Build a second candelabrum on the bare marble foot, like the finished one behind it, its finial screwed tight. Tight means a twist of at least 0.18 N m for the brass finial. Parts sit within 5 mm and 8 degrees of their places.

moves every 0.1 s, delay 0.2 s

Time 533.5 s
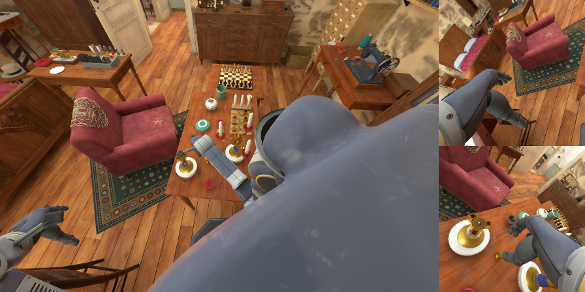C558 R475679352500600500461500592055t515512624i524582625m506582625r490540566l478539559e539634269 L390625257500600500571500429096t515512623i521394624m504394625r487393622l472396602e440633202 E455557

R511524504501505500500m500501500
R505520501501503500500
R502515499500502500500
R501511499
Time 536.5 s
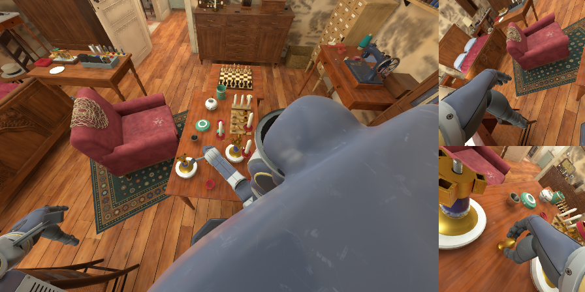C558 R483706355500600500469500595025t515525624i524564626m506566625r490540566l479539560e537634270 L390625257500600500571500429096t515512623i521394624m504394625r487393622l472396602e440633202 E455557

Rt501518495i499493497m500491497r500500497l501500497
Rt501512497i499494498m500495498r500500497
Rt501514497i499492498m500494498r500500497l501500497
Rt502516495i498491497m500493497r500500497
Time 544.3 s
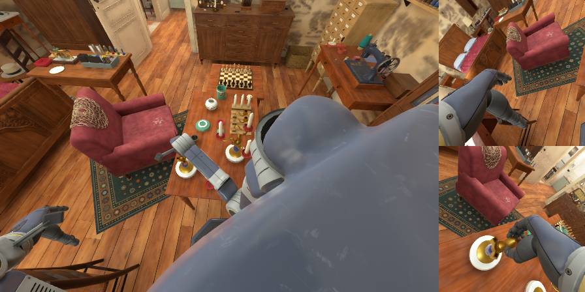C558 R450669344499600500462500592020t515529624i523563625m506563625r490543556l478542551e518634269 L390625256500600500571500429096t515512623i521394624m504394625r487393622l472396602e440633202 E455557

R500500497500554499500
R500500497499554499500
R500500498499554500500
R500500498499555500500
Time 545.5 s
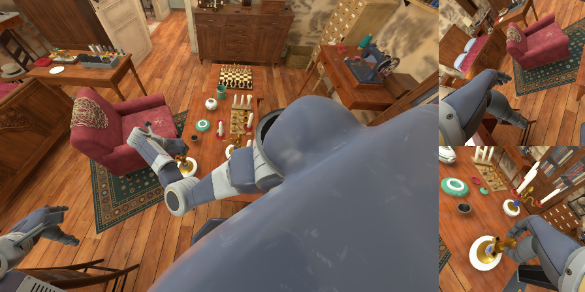C558 R450669344500600501593499536020t515528624i524563626m506563624r490543556l478542551e477613275 L391625256500600500571500429096t515512623i521394624m504394625r487393622l472396602e440633202 E455557

R499500497499491500500t500502500i500498500m500499500
R499500497499472501500t500499500i500501500m500501500e518516481
R500501497499454501500t499497500i500502500m500502500
R500501497500446500500t499496500i500503500m500503500
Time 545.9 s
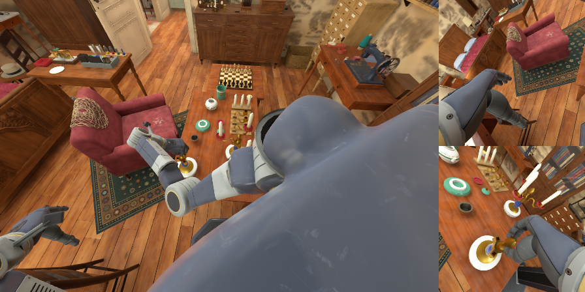C558 R450669344500600500589500546021t516529624i524565626m506564625r490543556l478542551e481616271 L391625256500600500571500429096t515512623i521394624m504394625r487393622l472396602e440633202 E455557

R500500499500444500500m500503500
R501499500500445500500t500498500i500501499
R501499500500445500500m500501499
R501499499500445500500
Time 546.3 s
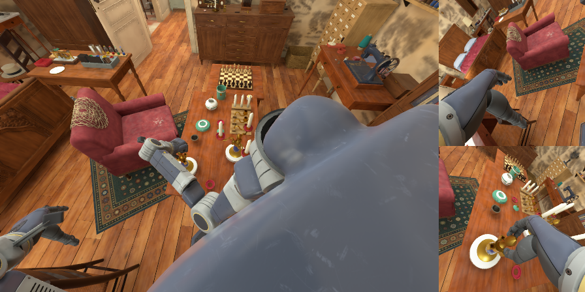C558 R450669344500600499528500596028t515525624i524569626m505568625r490543556l478542551e505630266 L390625257500600500571500429096t515512623i521394624m504394625r487393622l472396602e440633203 E455557

R502499499500446501500
R502500500500450501500e527505514
R502500500500453500500m500499500e512502513
R502501500499455500500e498500513
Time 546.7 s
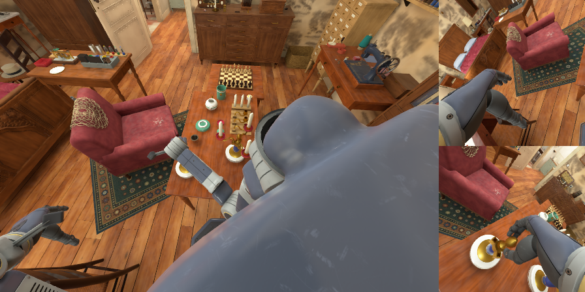C558 R450669344500600500448500585029t515524624i524569625m505569624r490543556l478542551e522634272 L390625257500600500571500429096t515512623i521394624m504394625r487393622l472396602e440633202 E455557

R501500500499455501500i500501500r500498502l500499502e488499517
R501499500500453501500m500500501r500498504l500498503
R501499501500449500500r500499504l501499504
R500500500500446500500r500500502l501499502
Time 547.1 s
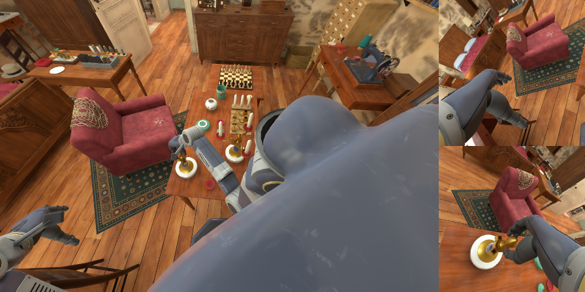C558 R450669344501600500405501532029t515524624i524569625m505568624r490542557l478541552e518634279 L390625257500600500571500429096t515512623i521394624m504394625r487393622l472396602e440633202 E455557

R500499500500445501500m501501500r500500502l500500502
R501499500500445500500r500500502
R501499500500446500500i499500500l500500502
R501499500500454500500t500505500i499495500m500495500r500499505l501499504
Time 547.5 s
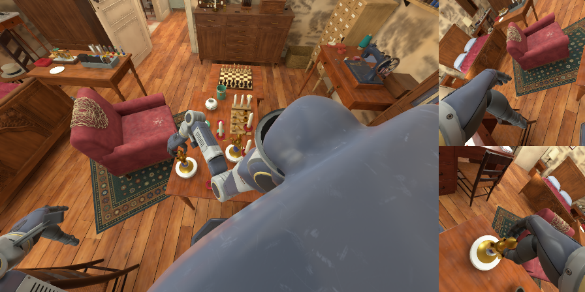C558 R450669344500600500412500452030t515524624i524570625m506569625r490541561l478540555e504628295 L390625257500600500571500429096t515512623i521394624m504394625r487393622l472396602e440633202 E455557

R502498500500477500500m500495500
R501499500500498500500t500502500i500495500m500495500
R501499499500506500500t500499500i500495500m500495500
R501499498500513500500t500501500i501500500m500499500
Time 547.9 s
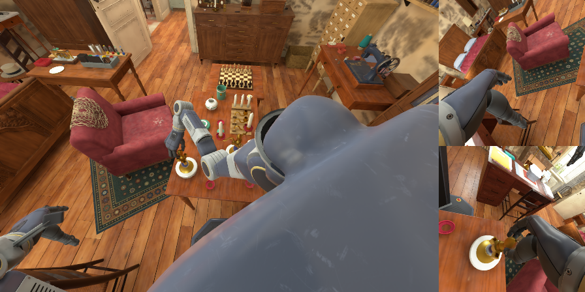C558 R450669344500600500447500415023t515527625i523565625m506565625r490540566l479539559e500622304 L391625256500600500571500429096t515512623i521394624m504394625r487393622l472396602e441633202 E455557

R500500499500531500500t500507499i500499500m500498499r500500499
R501500499500547500500t501513497i499497499m500497498r500500497l500500498
R502500498500553500500t502515496i499495498m500494497l501500497
R501500498501554500500t503513496r500500497
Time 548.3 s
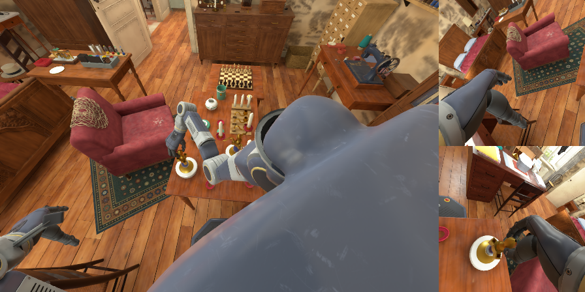C558 R450669344500600500421500439022t514527625i524564626m506564626r490540565l479539559e505628295 L391625256500600500571500429096t515512623i521394624m504394625r487393622l472396602e441633202 E455557

R501500498501553500500i499494498m499492497r500500497l501501497
R501499498500551500500t503513497r500500497
R501499497500548501500r500500497l500500498e527505476
R501499497500546500500r500500497l500500498e518502480
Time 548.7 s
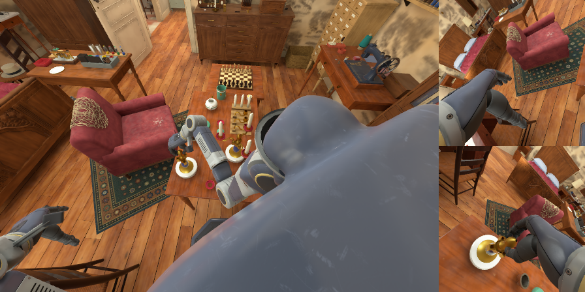C558 R450669344501600500401501515020t514529624i524564625m506565625r490540561l479540555e519634279 L391625256500600500571500429096t515512623i521394624m504394625r487393622l472396602e440633202 E455557

R500499498500545500500e508501486
R500499498501545500500t504511497i499493498m500491497r500501498l500501498e496500488
R500499497501546499500
R499500497500550499500e469494488
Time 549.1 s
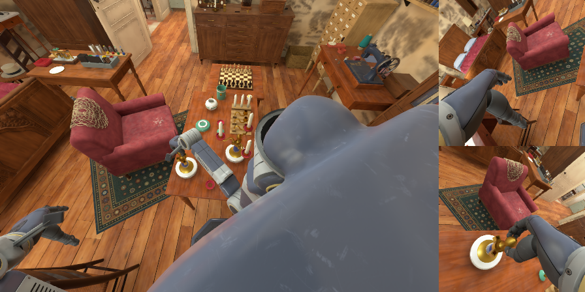C558 R450669344500600499435500576020t514530624i524564625m506565625r490540558l479540553e523635272 L390625256500600500571500429096t515512623i521394624m504394625r487393622l472396602e440633202 E455557

R499499498500553500500t502511497r499501499l500501499
R499499497500554499500
R499499497500554499500
R499499498500554499500r500501499
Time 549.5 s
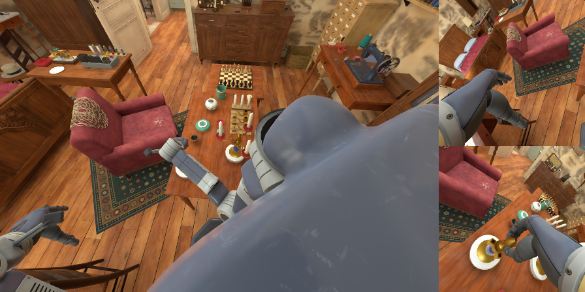C558 R450669344499600500506501600020t515530624i524564625m506565625r490542557l478541551e506631267 L390625257500600500571500429096t515512623i521394624m504394625r487393622l472396602e440633202 E455557

R499499498500554499500
R500499498500554499500
R499498498500545499500e457466525
R499498499499524500500
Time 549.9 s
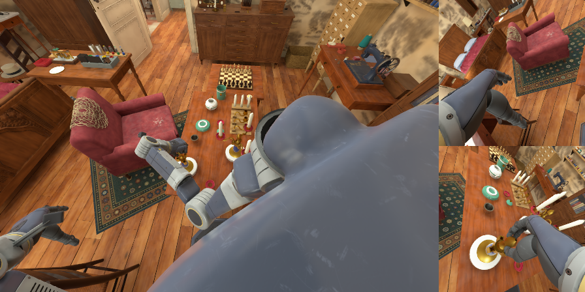C558 R450669344499600500578500563020t515530624i524564625m506565625r490542556l478541551e483618272 L391625257500600500571500429096t515512623i521394624m504394625r487393622l472396602e440633202 E455557

R500498498499507500500
R500498498
hold
R500498498500498500500t500507498i499495499m500495498
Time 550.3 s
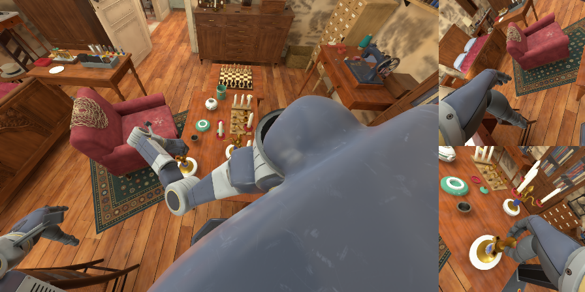C558 R450669344500600500594500535020t516530624i524564625m506564625r490542556l478541551e477613275 L391625256500600500571500429096t515512623i521394624m504394625r487393622l472396602e440633202 E455557

R500499498500496500500t500501500i500499500m500499500
R500499498500486500500t500499500i500501500m500501500
R500500498499466500500t500498500i500502500m500503500
R500500498499451500500t499496500i500503500m500504500
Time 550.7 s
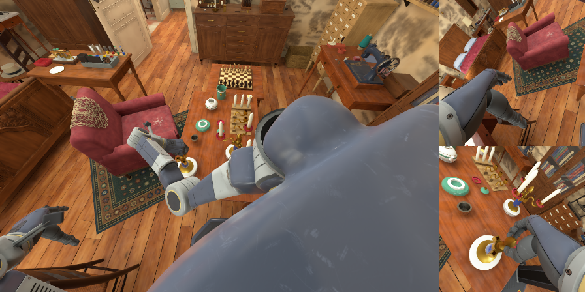C558 R450669344500600500592500540022t516529624i524565626m506565626r490542556l478541551e479615273 L391625256500600500571500429096t515512623i521394624m504394625r487393622l472396602e441633202 E455557

R501499499500446500500
R502499499500445501500i500501499e555528490
R502500500500445501500
R501499501500446500500
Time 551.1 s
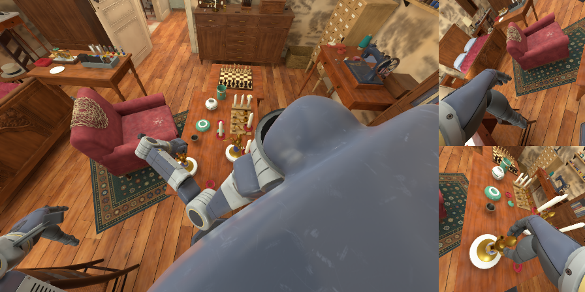C558 R450669344500600500541500591029t516525624i524569626m506570626r490542556l478541551e501628267 L391625257500600500571500429096t515512623i521394624m504394625r487393622l472396602e440633203 E455557

R501499500500446500500r500499502l500499501
R502500500500447500500r500498503l501498503
R503500500500451500500r500498503l501498503e524504514
R502500500500454501500r500499505l500499504
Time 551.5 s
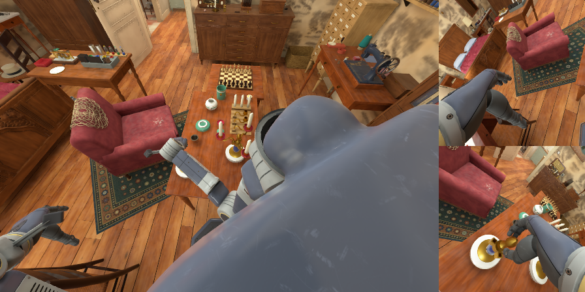C558 R450669343501600500460501592030t516525624i524569625m506570626r490542557l478541552e521634271 L390625257500600500571500429096t515512623i521394624m504394625r487393622l472396602e440633202 E455557

R502501500499455501500r500500505l500499503e496500513
R501500500499455501500i499500501r500499503l501499503e486499519
R502500501500452500500r500500502l501500502
R501499501500448500500r500500502l501500502
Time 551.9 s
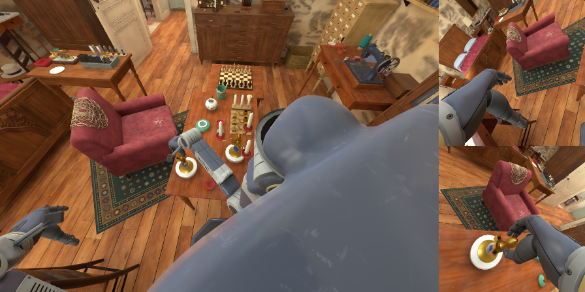C558 R450669343500600500410500544030t516525624i524569625m506570626r490540563l478539556e521634277 L390625257500600500571500429096t515512623i521394624m504394625r487393622l472396602e440633202 E455557

R500499501500446500500t499500500
R500499501500445500500r500500502l500500501
R501499500500445500500l500501501
R502499500500446500500
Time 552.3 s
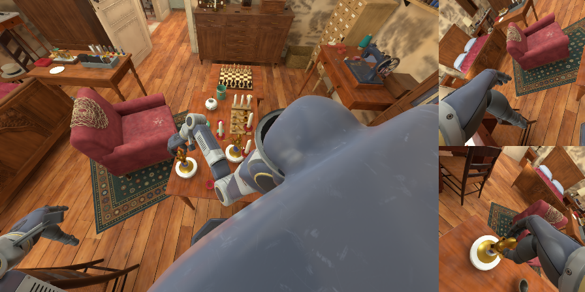C558 R450669344500600500406501466030t515525624i523569626m506570626r490540565l479538559e506629292 L390625257500600500571500429096t515512623i521394624m504394625r487393622l472396602e440633202 E455557

R502499500500460500500i500494500m500494500
R501499500500485500500
R501499499500501500500i500493499m500494499
R501499499500507500500i500498499m500493499
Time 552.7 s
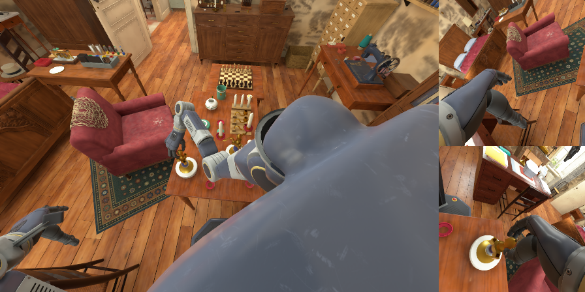C558 R450669344500600500447500415027t515524624i523566626m506567626r490540566l479539559e500622304 L391625256500600500571500429096t515512623i521394624m504394625r487393622l472396602e440633202 E455557

R501499499500518500500t500504499i500497499m500497499
R501500500500537500500t501508498i500496499m500496498r500501498l500500499
R502500500500550500500t501512497i499494498m500495497r500500497l500500497
R502500498500554500500t502512497i499493498m500494497r500500497
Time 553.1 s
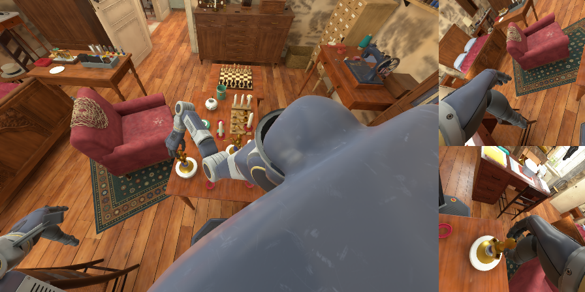C558 R450669344501600500430500429022t514526624i524563625m506563626r490540566l479539559e504626298 L391625256500600500571500429096t515512623i521394624m504394625r487393622l472396602e440633202 E455557

R502500498501553500500r500500497l501501497
R502499498501552500500t504511498r500500497
R502499498500551501500r500500497l501501498
R501499497500548501500t504510498r500500497l500500498e525504477
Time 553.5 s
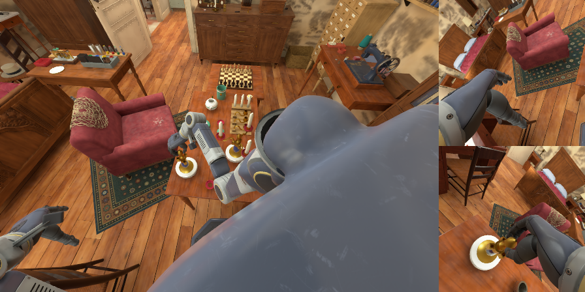C558 R450669344501600500400501501020t513528623i524563625m506563625r490540562l479540556e517634281 L391625256500600500571500429096t515512623i521394624m504394625r487393622l472396602e440633202 E455557

R501499497500545500500e514501482
R501499497500545500500i498492498r500501497l500500498e504500487
R500499497501545499500e492499488
R500499497501547499500e478497487
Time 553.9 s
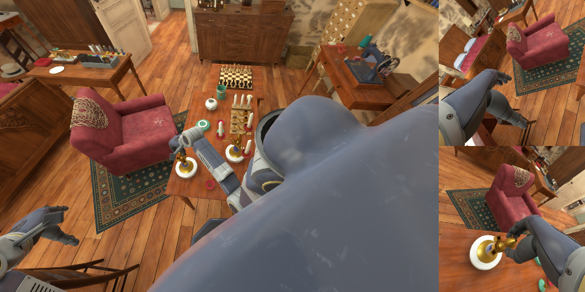C558 R450669344500600499426500567020t514529624i524563625m506563625r490540559l479540554e524635273 L391625256500600500571500429096t515512623i521394624m504394625r487393622l472396602e440633202 E455557

R500500497500551500500i499491497r499501499l500501499
R500500497500554500500
R499499497500554499500
R499499497500554499500t503509498r500501499l500501499
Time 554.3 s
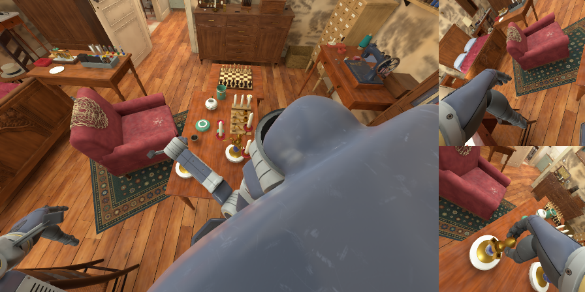C558 R450669344499600500491500600020t514529624i524563625m506563625r490541557l478541552e511632268 L390625256500600500571500429096t515512623i521394624m504394625r487393622l472396602e440633202 E455557

R499499498499555499500e437468503
R499499498499554499500
R499499498500553499500e446461524
R499498498500539499500
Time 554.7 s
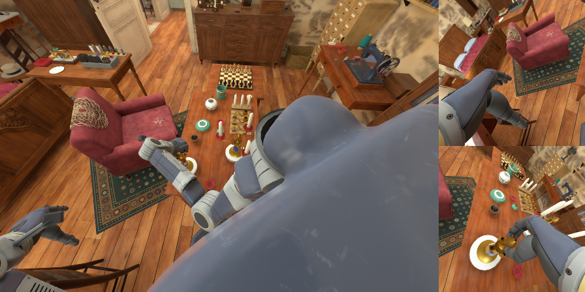C558 R450669344499600500568501573020t515528624i524563625m506563625r490542556l478542551e486620269 L390625257500600500571500429096t515512623i521394624m504394625r487393622l472396602e440633202 E455557

R499498498500518500500
R499498498
R499498498499500500500
hold
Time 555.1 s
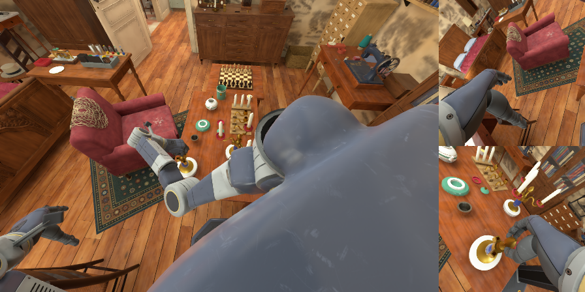C558 R450669344500600501594500535020t515528624i524563625m506563625r490542556l478542551e477612274 L391625256500600500571500429096t515512623i521394624m504394625r487393622l472396602e440633202 E455557

Rr500501500
R499499498500497500500t501504499i499496499m500497499
R499499498500494500500t500499500i500501500m500501500r500499500
R499499498499481500500t500498500i500502500m500502500r500499500
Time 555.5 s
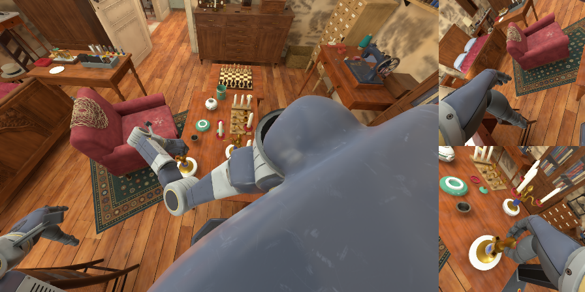C558 R450669344500600500594500535020t515528624i524563625m506562625r490543556l478542551e477613275 L391625256500600500571500429096t515512623i521394624m504394625r487393622l472396602e440633202 E455557

R499500498499461500500t500497500i500502500m500503500
R500500498500448500500t500497500i500502500m500503500
R501499499500445501500
R501499500500445501500e555527493
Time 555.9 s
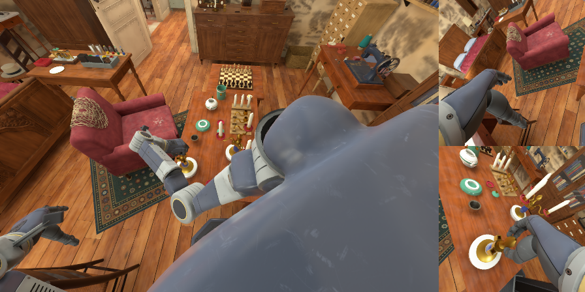C558 R450669344500600499571500570026t515526624i525568626m506566625r490542556l478542551e490622267 L391625257500600500571500429096t515512623i521394624m504394625r487393622l472396602e440633202 E455557

R501499500500445500500i500499499
R501500500500446500500
R501500499500446500500
R501499499500448500500m500499499e534507515
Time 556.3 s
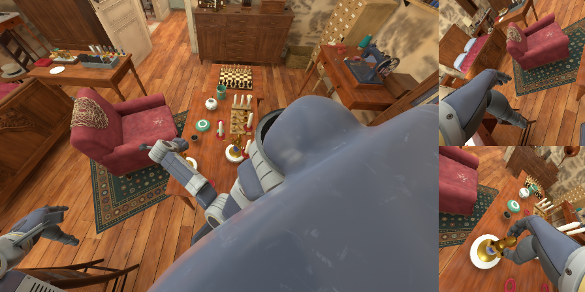C558 R450669344500600500495500600028t515524624i525568625m506568625r490542556l478542551e514633268 L390625257500600500571500429096t515512623i521394624m504394625r487393622l472396602e440633203 E455557

R502499500500452501500
R502501499499454501500e504501512
R500500499499454500500e493500516
R501500500500454500500
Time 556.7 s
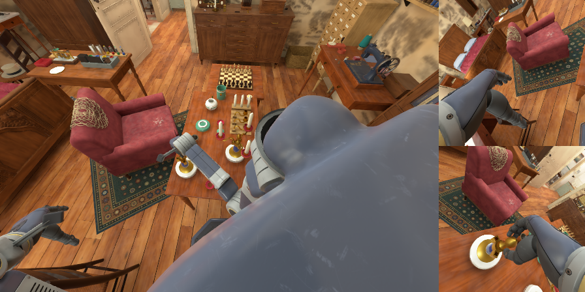C558 R450669344500600500427500568028t515524624i525567625m506568625r490542556l478542551e523635274 L390625257500600500571500429096t515512623i521394624m504394625r487393622l472396602e440633202 E455557

R501500500500451501500e474495525
R500499500500447501500
R501499501500446500500
R501499500500445500500i500502500m500501500r500500501l500499501
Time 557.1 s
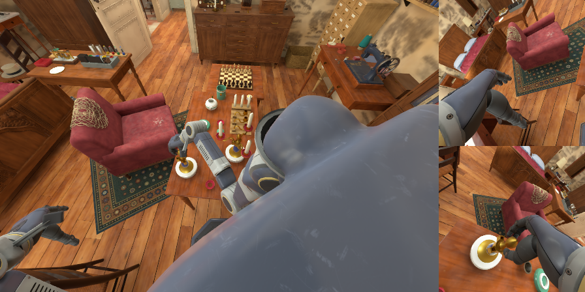C558 R450670344501600500400501501028t515524624i525567625m506567625r490542556l478542551e512632285 L390625257500600500571500429096t515512623i521394624m504394625r487393622l472396602e440633202 E455557

R501499500500445500500m500502500r500499502l501497503
R501499500500447500500t500501501i499499501m500499501r500498510l501497509
R501498500500467500500t500504501i499497501m500497501
R501499500500492500500t500505500i499496500m500496500
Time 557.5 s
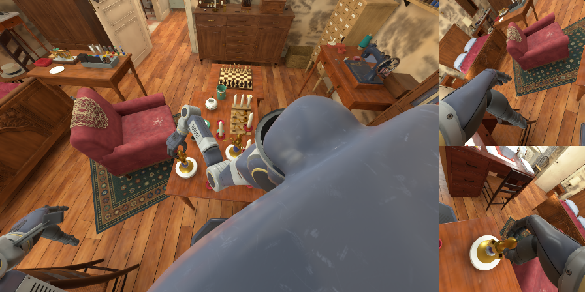C558 R450669344500600500432500427029t515524624i525569625m506568625r490541558l478540553e501624303 L390625257500600500571500429096t515512623i521394624m504394625r487393622l472396602e440633202 E455557

R501499498500504500500t500506500i500494500m500495500l500500501
R501499498500508500500t500501500i500494500m500499500
R501500498500523500500i500494500
R501500499500542500500t501506498i499499499m500497499
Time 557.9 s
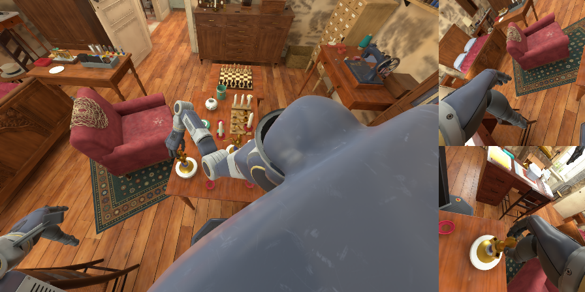C558 R450669344500600500443500418022t515528625i524564626m506565626r490540566l479539560e501623303 L391625256500600500571500429096t515512623i521394624m504394625r487393622l472396602e440633202 E455557

R501500499500552500500t501512497i499498499m500495498r500501498l500501498
R501500499501554501500t501513497i499497499m500494498r500500497l501500497
R501499499501553500500t502513496i499495498m500493497r500500497l501501497
R501499499500552500500t502514496r500500497l501501497
